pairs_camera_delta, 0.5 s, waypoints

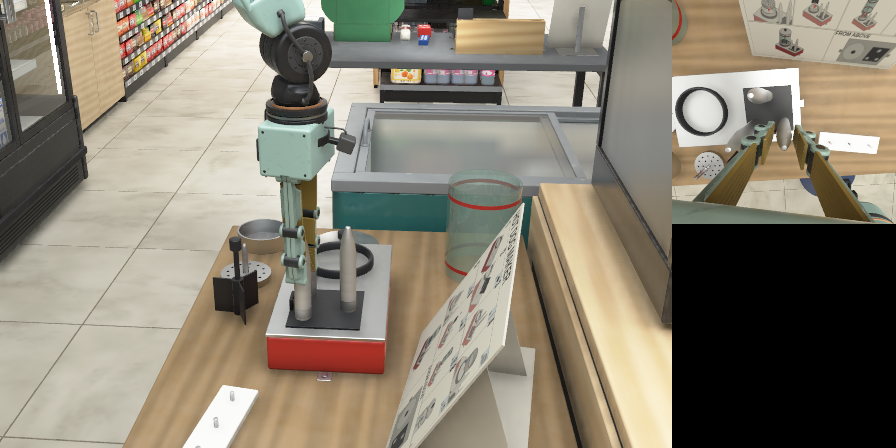R -55 61 1314, 1 91 41, -29 40 -87, 38. Camera 774, -1 -91 -41

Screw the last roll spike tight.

position x=+1 y=+0 z=+0 rotation rx=+0.1 ry=+0.0 rz=-0.1 grip=-38
